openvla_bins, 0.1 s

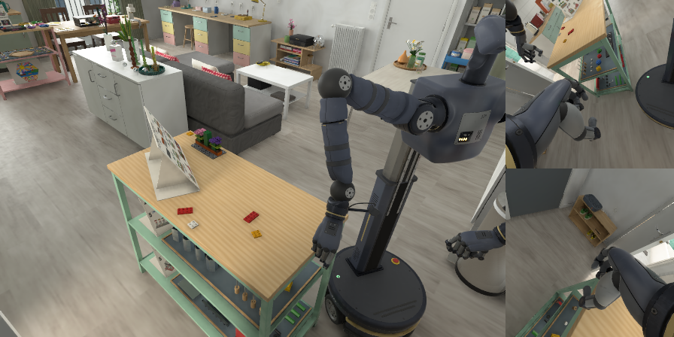R 235 284 957, -2 82 57, -43 51 -74, 25, tips 16 19 106, 16 74 108, 7 44 74, -10 40 66, -22 39 59. L 695 290 1023, -3 82 57, 95 21 -25, 24, tips 17 -19 107, 16 -74 108, 6 -43 74, -10 -40 66, -21 -39 59. Base. Camera 893, 3 -82 -57

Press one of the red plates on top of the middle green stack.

128 128 128 128 128 128 66 128 128 128 128 128 128 128 128 128 128 128 128 128 128 128 128 128 128 128 128 128 66 128 128 128 128 128 128 128 128 128 128 128 128 128 128 128 128 128 126
